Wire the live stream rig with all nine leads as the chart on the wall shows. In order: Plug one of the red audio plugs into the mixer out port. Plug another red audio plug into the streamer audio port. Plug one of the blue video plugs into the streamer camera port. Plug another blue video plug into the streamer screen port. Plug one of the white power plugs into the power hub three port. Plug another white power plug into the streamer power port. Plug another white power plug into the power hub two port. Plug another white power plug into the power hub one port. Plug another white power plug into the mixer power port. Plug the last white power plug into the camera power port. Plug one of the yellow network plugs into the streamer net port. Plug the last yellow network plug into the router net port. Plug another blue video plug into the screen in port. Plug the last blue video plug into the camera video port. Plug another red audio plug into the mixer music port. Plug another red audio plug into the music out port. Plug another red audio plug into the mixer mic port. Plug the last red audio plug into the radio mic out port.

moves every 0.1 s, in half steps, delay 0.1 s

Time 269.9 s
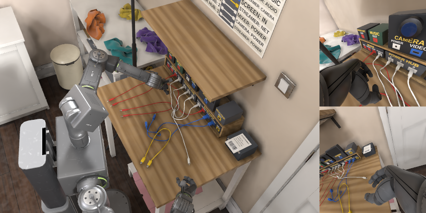C551 R533799392460547579589541521023t512522605i520557605m505557606r492534556l482533550e494761286 L524824530545588485496485401012t514478590i514443592m505463562r492467555l482467550e431764529

L543510342505576496500
L543510342505576496500
L544510341504576494500e555508491
L544510341504576494500e563504490
L544510339503576492500
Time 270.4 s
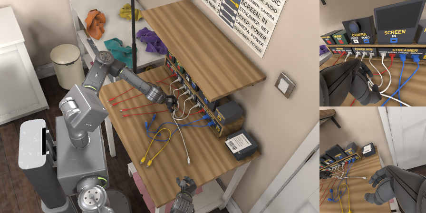C551 R533799392460547579589541521023t512522605i520557605m505557606r492534556l482533550e494761286 L532826500535588468449490415012t514478590i514443592m505463562r492467555l482467550e440766528

L544510341503576492500
L544510341503576492500
L544510341500576491500e589508468
L544510341500576491500e594504461
L544510341500574491500e599504453
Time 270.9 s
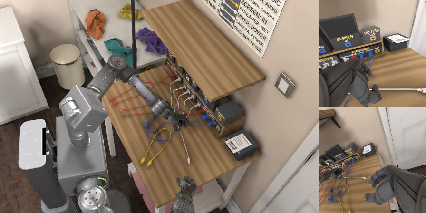C551 R533799392460547579589540521023t512522605i520557605m505557606r492534556l482533550e493761286 L541829468520587456413494450012t514478590i514443592m505463562r492467555l482467550e456767523

L542512346500572491500e601502445
L538520361499564492500e595506442
L533530385497554493500
L522544421498538494500
L512554453498524496500
